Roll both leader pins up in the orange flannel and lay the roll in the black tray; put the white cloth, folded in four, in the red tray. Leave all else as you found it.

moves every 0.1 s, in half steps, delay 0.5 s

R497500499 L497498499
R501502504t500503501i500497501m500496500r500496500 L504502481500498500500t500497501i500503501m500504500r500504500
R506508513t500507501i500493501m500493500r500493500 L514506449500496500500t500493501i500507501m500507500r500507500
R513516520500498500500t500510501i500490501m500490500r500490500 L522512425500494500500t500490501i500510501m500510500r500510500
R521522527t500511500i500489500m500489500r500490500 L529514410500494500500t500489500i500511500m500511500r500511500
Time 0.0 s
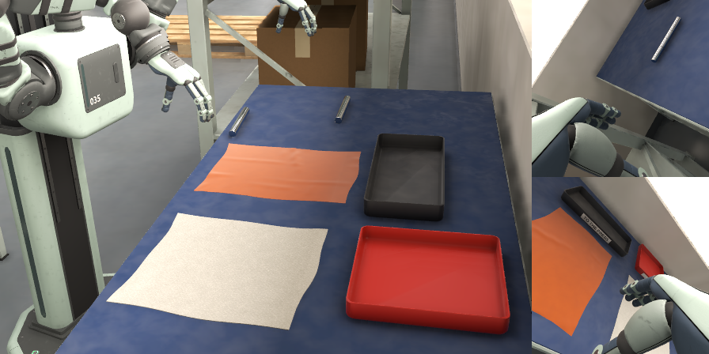C526 R459619557500600500588501453081t513490603i518589604m503590605r489590602e380557538 L517625730500600500411500546081t513510603i518411604m503411605r489410602e454554701

R522524533502498499500t500511500i500490500m500489500r500489500 L530516405500492500500t500489500i500510500m500511500r500511500
R523526538t500511500i500490500m500489500r500489500 L530516405500492500500t500498500i500499500m500501500r500506500
R523526538499498498500t500503500i500499500m500499500r500494500 L527514404500492500500t500489500i500506500m500504500r500506500
R523526538499496498500t500511500i500495500m500497500r500494500 L527514404500492500500t500497500i500501500m500502500r500501500
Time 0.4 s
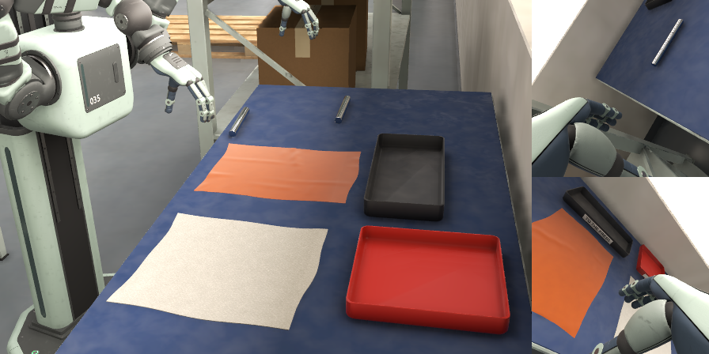C526 R460620559499600500588501453077t513494604i518584606m503585605r490585602e382557538 L519626723500600500410500544077t513506605i518416606m503416605r489415602e455553697

R523526538t500501500i500499500m500498500r500499500 L530516405499492498500t500496500i500503500m500505500r500503500
R525526536500498500500t500503500i500496500m500495500r500497500 L531516404499492498500m500501500
R525526536500498500500t500504500i500497500m500498500 L530514405500492500500t500488499i500506500m500503500
R526526538500498500500t501517497i500491499m500496499 L529514403502494499500t500499500i500500499m500502500
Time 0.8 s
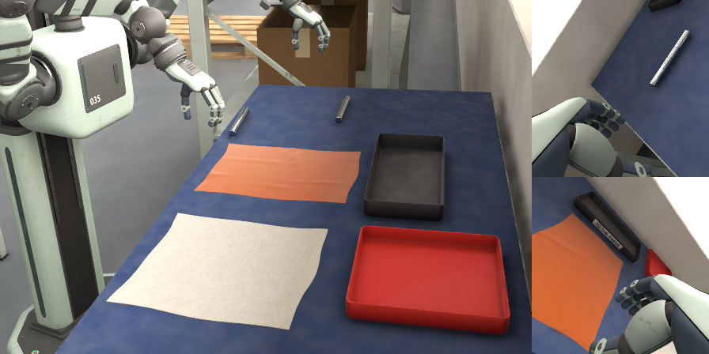C526 R466627568500600500589500455051t513508605i518571606m503571605r490570602e392556544 L527630699499600500407499538058t513495605i518424606m503424605r490427602e459553676

R522526536500496500500t500501500i500499500m500499500 L529516403502494499500i500499500m500501500
R520522533t500496500i500501500m500499500e538516520 L528516406500492500500t500506500i500499500m500501500e503530440
R518518526 L527514414499492498500i500502500e503530447
R515514522501498497500 L523512424499494498500
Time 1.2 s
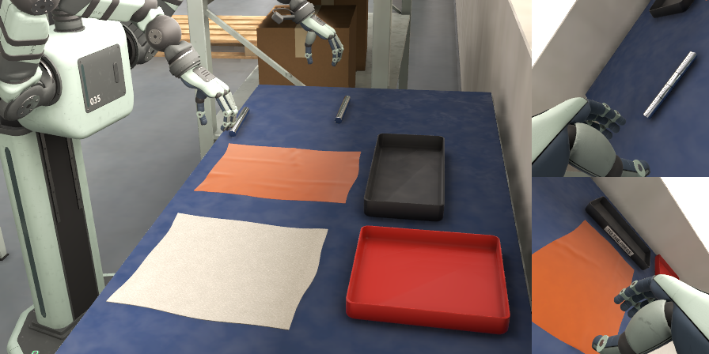C526 R472633576500600500590500456044t513512605i518568606m503568605r490568602e401557551 L535634678499600500405500532048t513489605i518429606m503428605r490430602e459555661

R507510514t500498500 L514506449500496500500i500501500
L504500481
hold
hold
